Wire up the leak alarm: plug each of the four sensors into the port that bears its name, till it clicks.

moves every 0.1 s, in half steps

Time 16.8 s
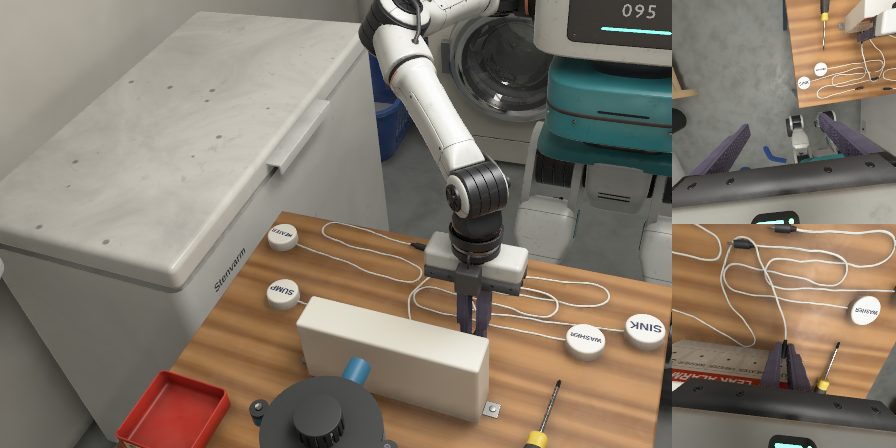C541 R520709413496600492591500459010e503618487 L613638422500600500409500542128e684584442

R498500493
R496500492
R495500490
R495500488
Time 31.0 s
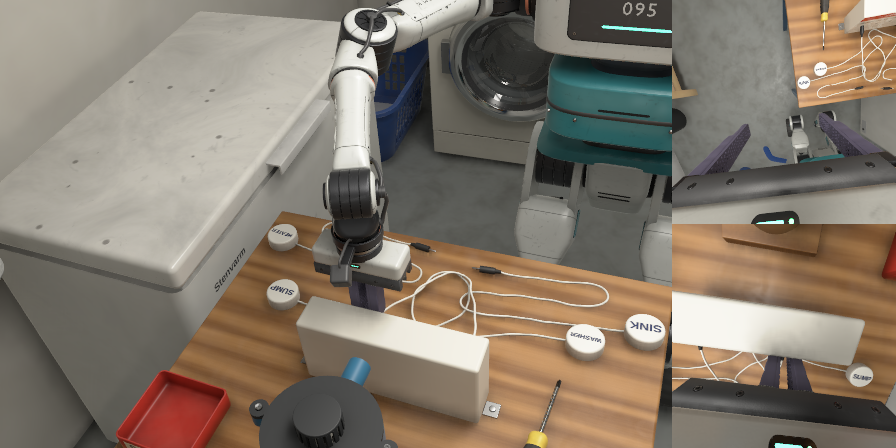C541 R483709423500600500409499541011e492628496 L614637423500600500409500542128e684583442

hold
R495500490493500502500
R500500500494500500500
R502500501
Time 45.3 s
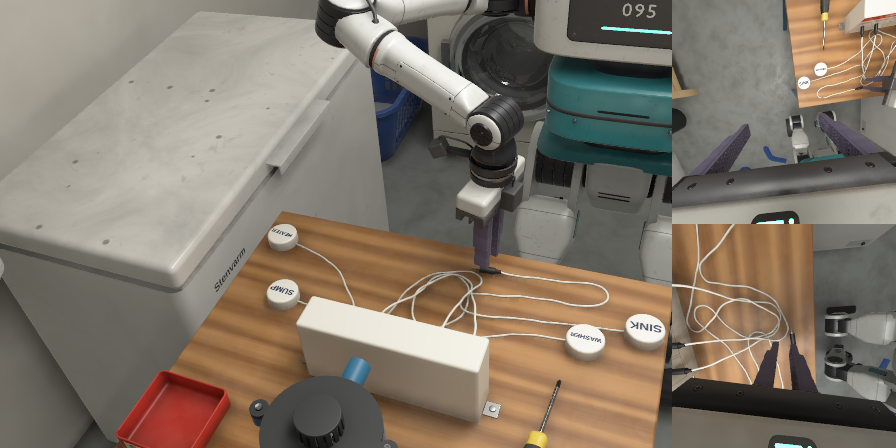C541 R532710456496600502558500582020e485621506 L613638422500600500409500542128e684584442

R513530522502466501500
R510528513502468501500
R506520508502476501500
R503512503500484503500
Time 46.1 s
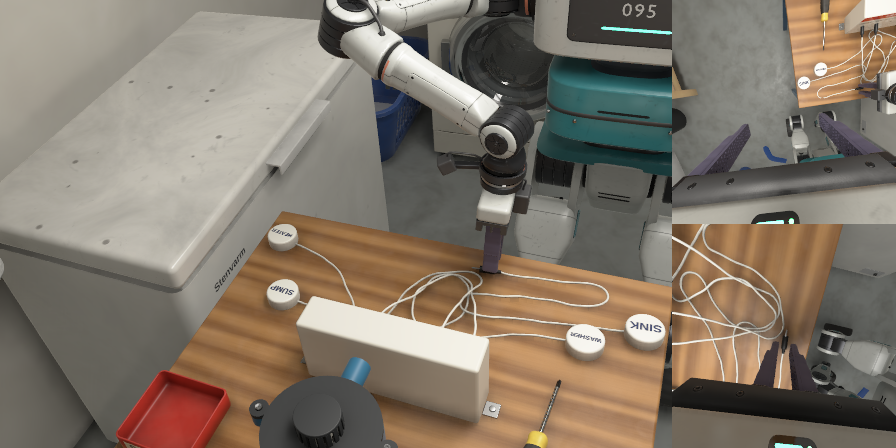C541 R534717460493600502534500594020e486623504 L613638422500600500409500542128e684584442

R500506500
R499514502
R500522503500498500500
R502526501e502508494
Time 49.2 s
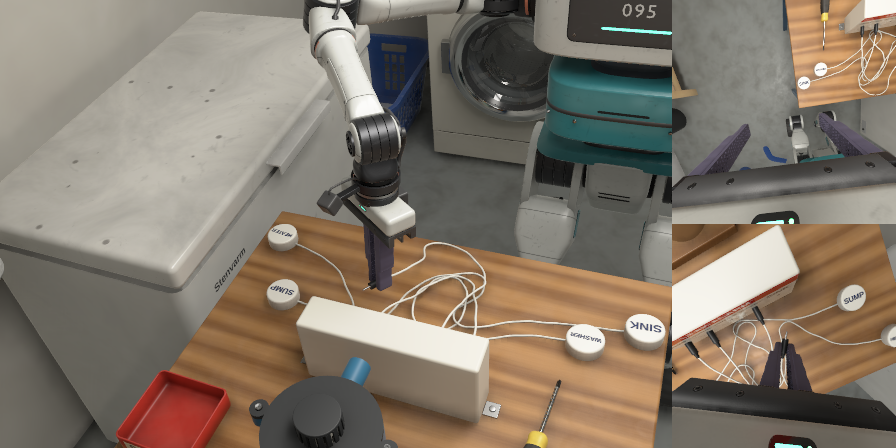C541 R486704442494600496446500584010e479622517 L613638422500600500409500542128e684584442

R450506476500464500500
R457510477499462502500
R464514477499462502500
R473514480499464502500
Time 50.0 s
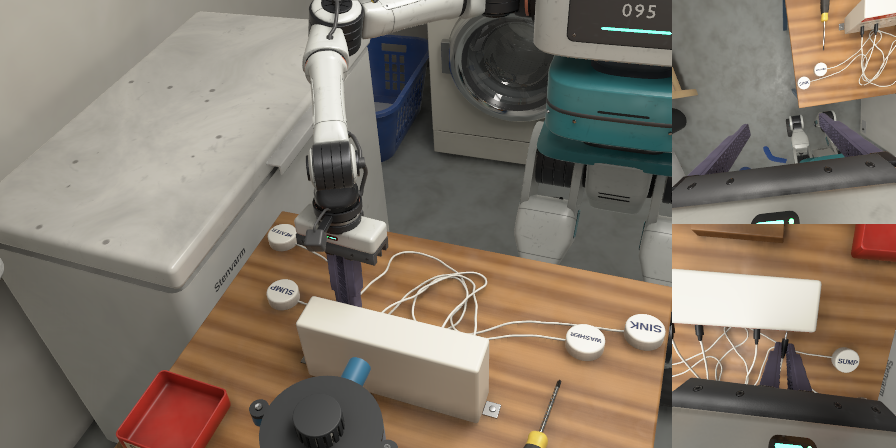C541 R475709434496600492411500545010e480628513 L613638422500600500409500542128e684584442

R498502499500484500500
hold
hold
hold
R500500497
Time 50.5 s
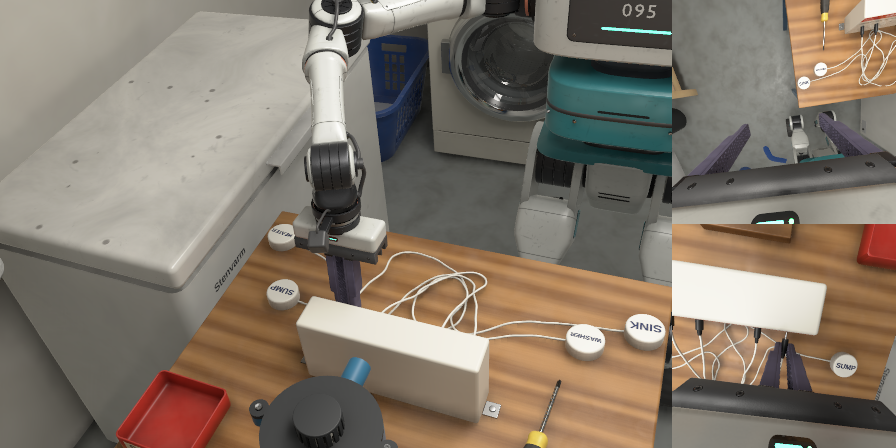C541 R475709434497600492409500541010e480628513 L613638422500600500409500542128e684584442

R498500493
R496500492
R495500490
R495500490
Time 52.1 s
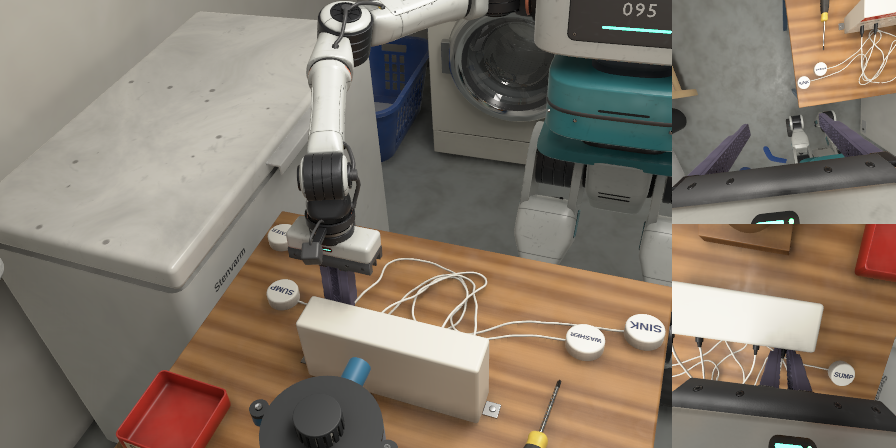C541 R472709429497600493409500541010e483630507 L614637423500600500409500542128e684584442

R496500492496500502500
R500500500499500502500e498488506
R502500501500500500500
R502500501
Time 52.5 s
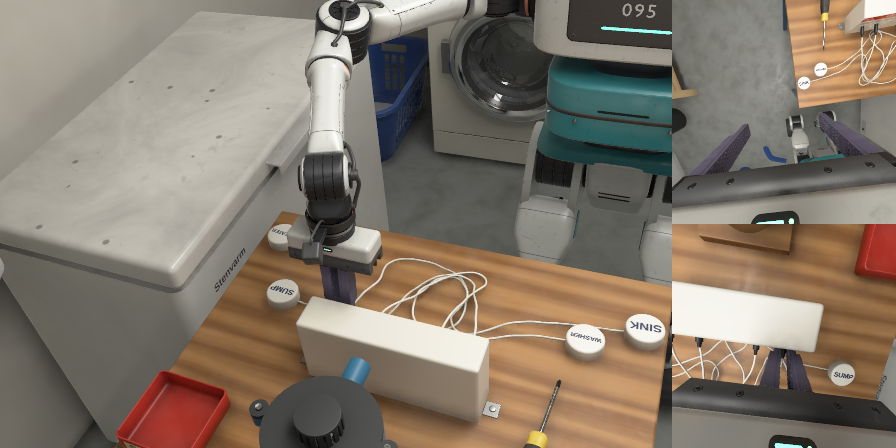C541 R472709429496600493409500541010e483628508 L613638422500600500409500542128e684583442

hold
hold
R502500501500500500517
hold
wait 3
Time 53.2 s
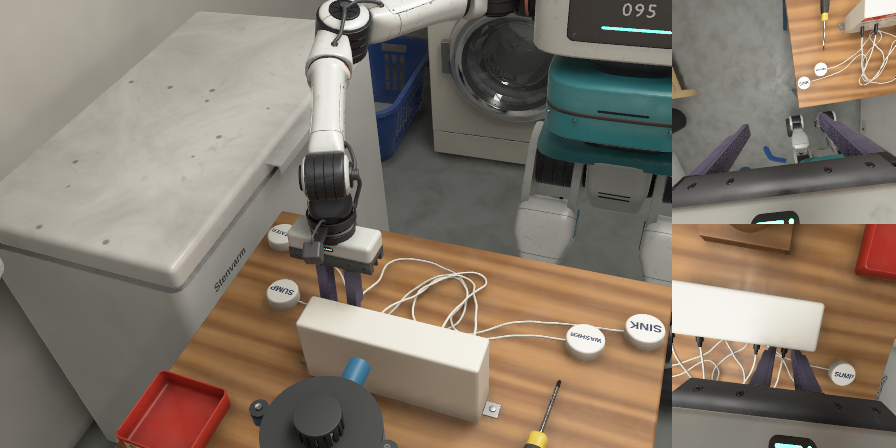C541 R473709429496600492409500541027e483628508 L613638422500600500409500542128e684583442

hold
R500492503
R502480507
R507462516
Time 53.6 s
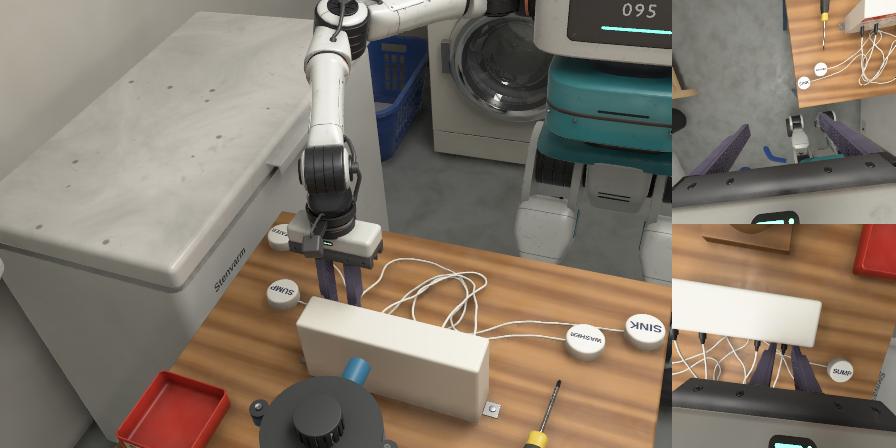C541 R473706431496600492409500541027e483627509 L613638422500600500409500542128e684583442

R512446526
R516436537
R521436544
R522444545
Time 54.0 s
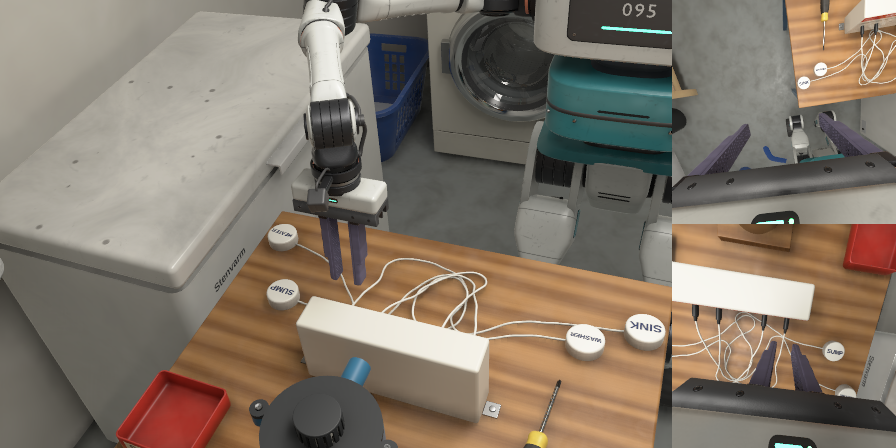C541 R477693439496600492409500541027e479621518 L613638422500600500409500542128e684583442

R519456542
R516470534
R510482522
R505490512
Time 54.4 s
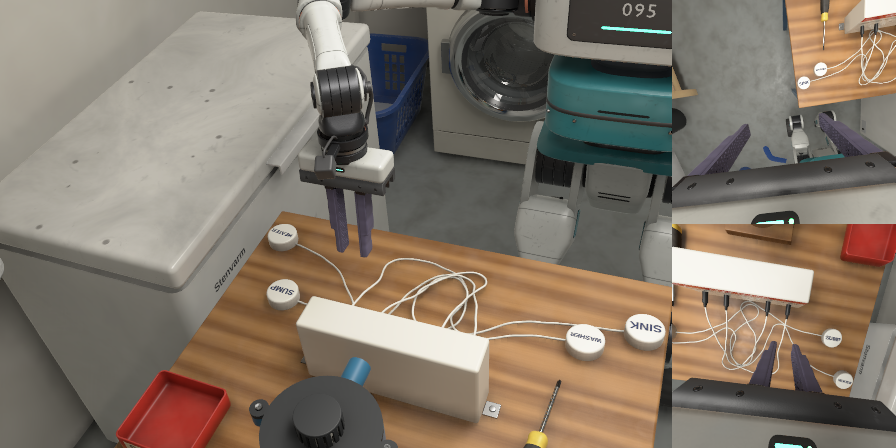C541 R480687445496600492409500541027e477618525 L613638422500600500409500542128e684583442

hold
hold
hold
hold
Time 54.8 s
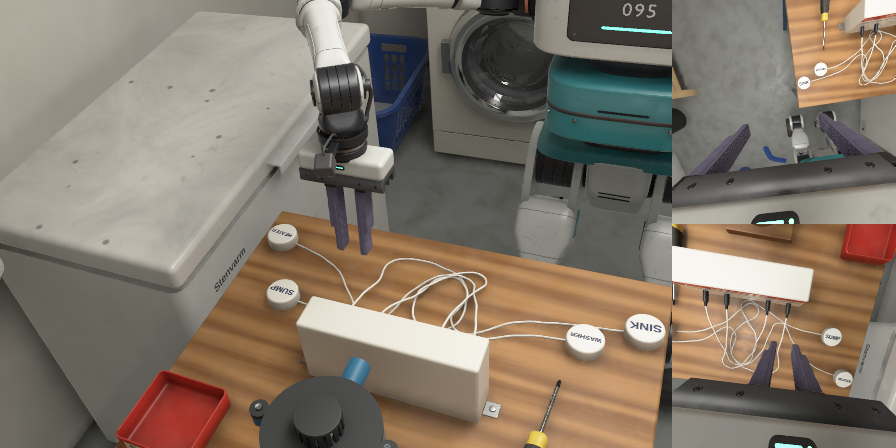C541 R480687445496600492409500541027e477618526 L613638422500600500409500542128e684583442

hold
hold
hold
hold
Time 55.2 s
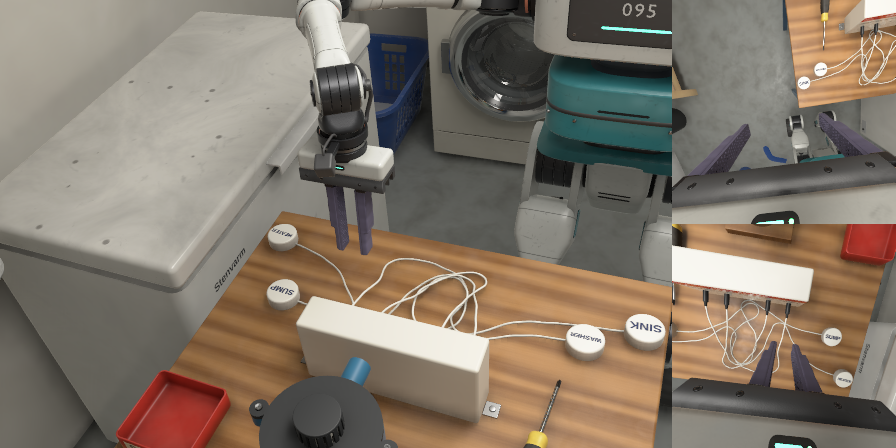C541 R480687445496600493409500541027e477618526 L613638422500600500409500542128e684583442

done
